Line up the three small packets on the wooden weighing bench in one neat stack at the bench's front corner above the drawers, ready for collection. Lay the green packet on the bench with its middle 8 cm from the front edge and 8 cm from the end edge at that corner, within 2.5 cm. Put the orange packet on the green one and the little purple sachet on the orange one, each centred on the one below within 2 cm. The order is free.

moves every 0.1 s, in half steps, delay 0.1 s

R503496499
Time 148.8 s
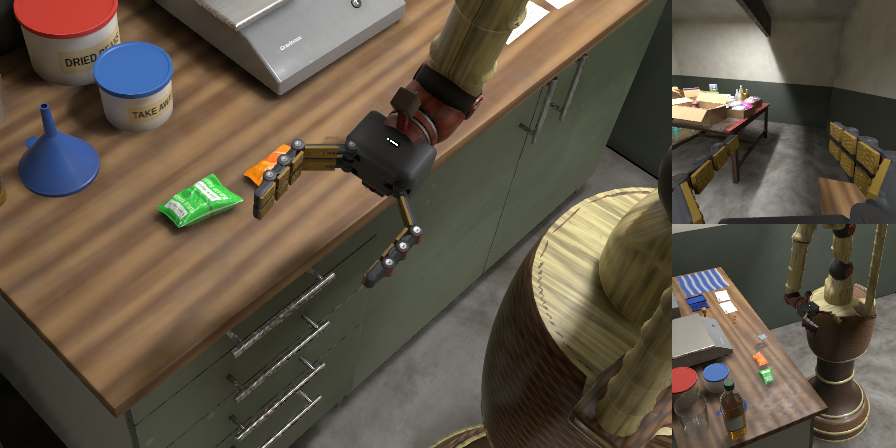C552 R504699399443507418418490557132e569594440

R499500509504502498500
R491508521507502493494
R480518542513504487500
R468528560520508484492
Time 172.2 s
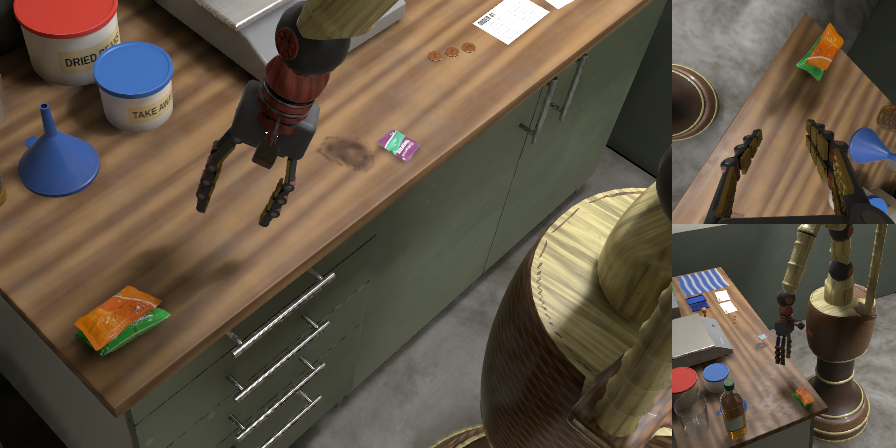C552 R483737446469595494405470511070e563587429

R580506578517464496500
R581506577514464490500
R580508576510462485500
R580510576508462484500
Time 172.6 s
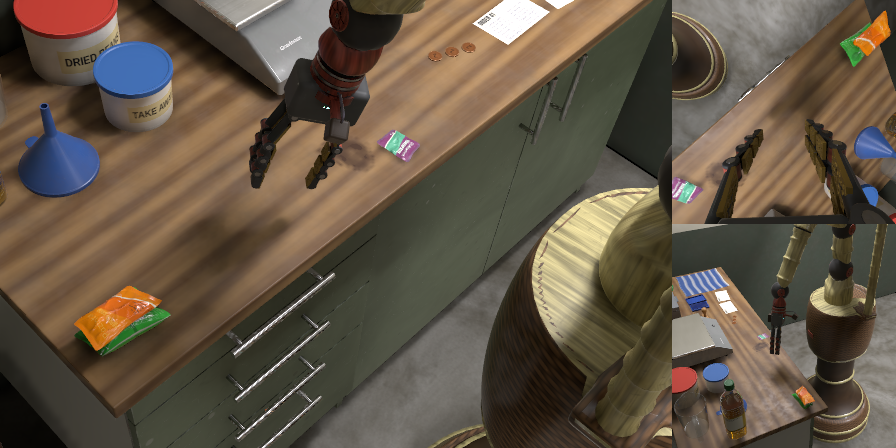C552 R498739461471596497406471484067e571587434

R580508576508462484500
R581508577508462484497
R582508575508462484500
R580512576508464484500
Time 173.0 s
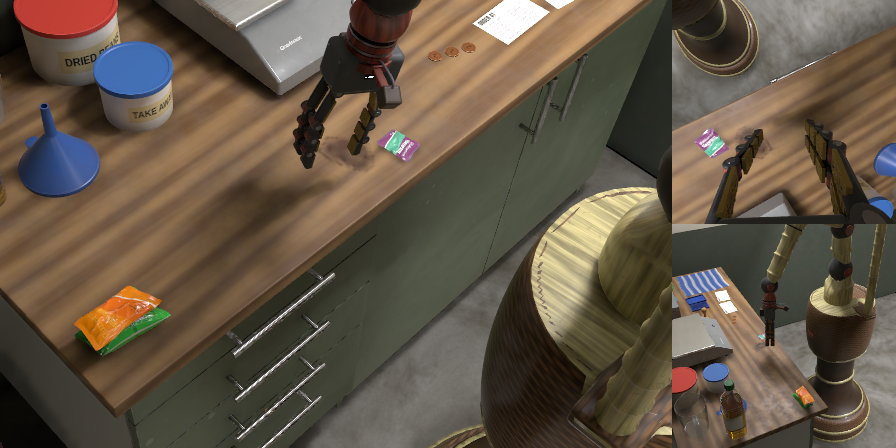C552 R514741476481598495411481458067e574587441

R578518575510464485500
R576526571510462485500
R568538564509464487500
R558548554507466486500
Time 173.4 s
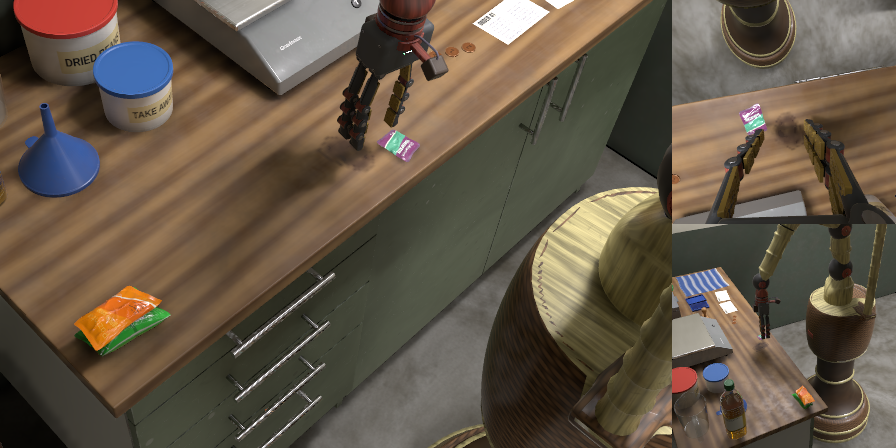C552 R530745492493600497426493433064e575591451

R539548535506474487500
R521538519505482492500
R508520505
R504506501
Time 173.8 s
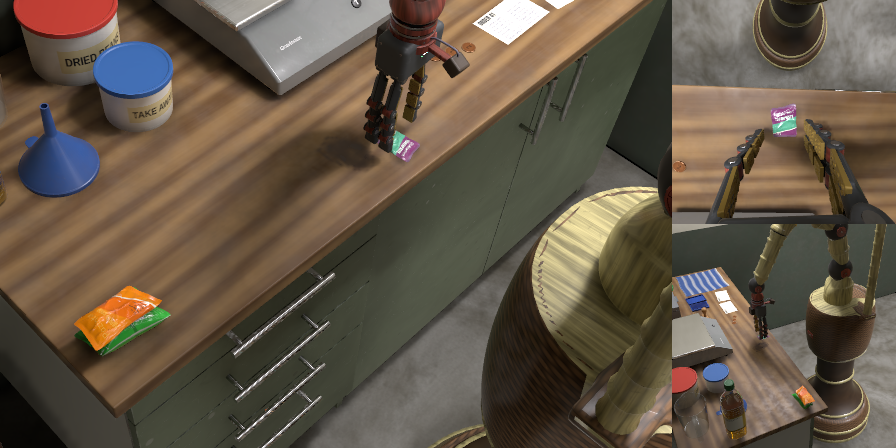C552 R536753499499600499437499423064e573595457

hold
hold
hold
hold
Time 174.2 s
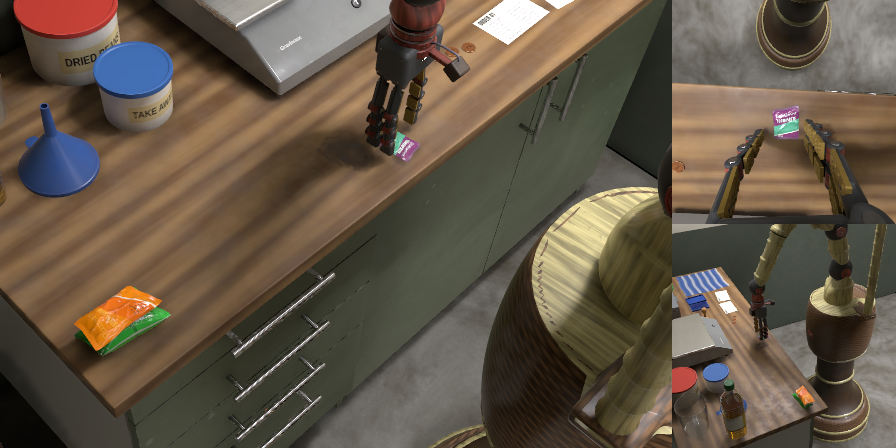C552 R537754499500600500438500422064e572596457

hold
R498500499
R497504498500500500492
R494506498
R494506498
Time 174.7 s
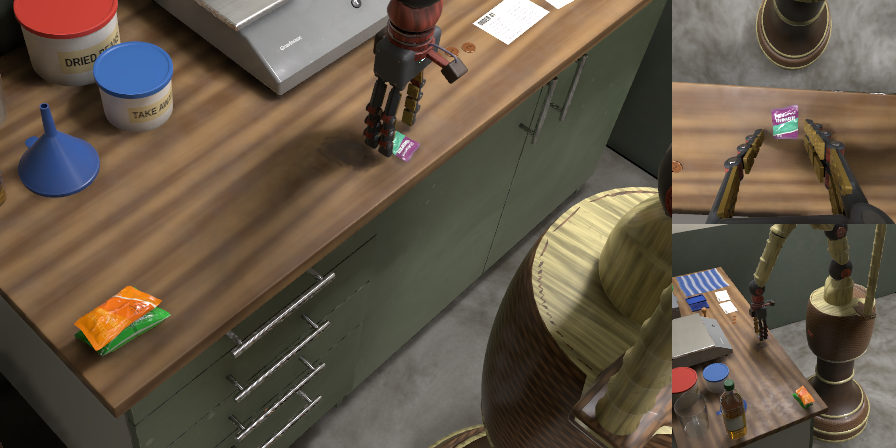C552 R536755499500600500438500422064e572596458

R497506501
R501506498
R503506499
R503508499
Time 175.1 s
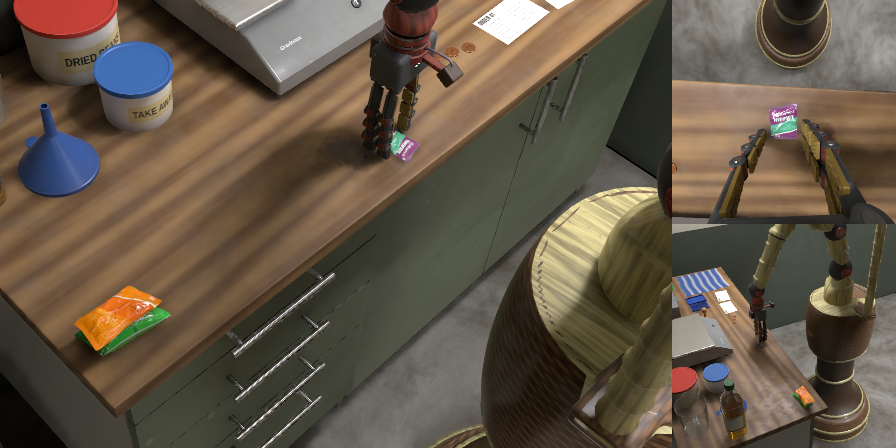C552 R535757499500600500438500422056e570597459

R503508499
R503498499
hold
hold
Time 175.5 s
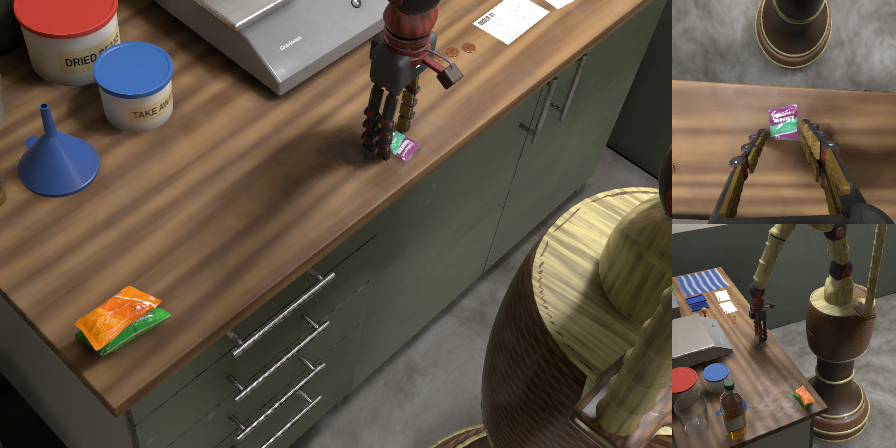C552 R535758499500600500438500422056e570598459

hold
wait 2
R503498499500498500460
R503498499500498500490
R503498499500498500490
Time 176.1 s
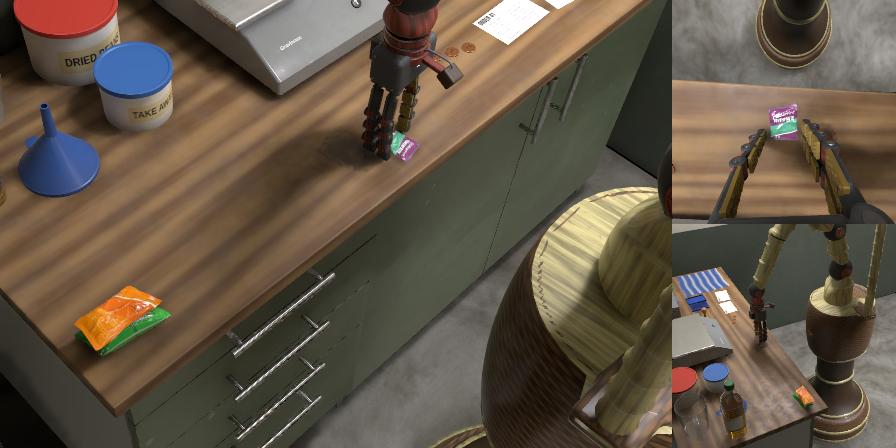C552 R535758499500600500438500421056e570598459

R503498499500498500460
R503498499500496500460
R501498498500496500465
hold
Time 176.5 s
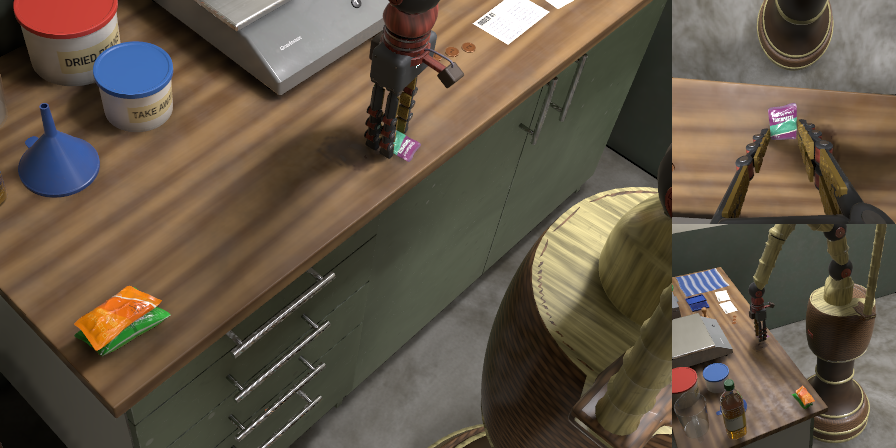C552 R535757499500600500440500420045e570598459

R501498498500498500500
hold
hold
hold
